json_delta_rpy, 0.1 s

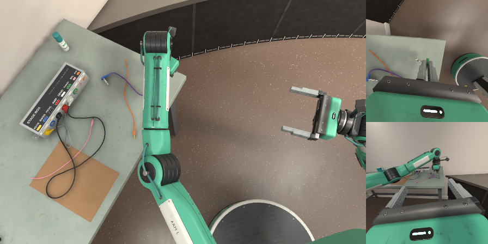R 509 -69 246, 56 82 -7, 83 -56 4, 110. L 818 225 70, 5 -5 -100, -78 -63 -1, 6. Camera 340 288 959, 30 -8 -95, -29 -96 -1

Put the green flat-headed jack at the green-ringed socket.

{"left": {"position": {"x": -0.3, "y": 17.1, "z": 14.2}, "rotation": {"roll": -1.5, "pitch": -2.1, "yaw": 0.7}, "grip": 0.00}}
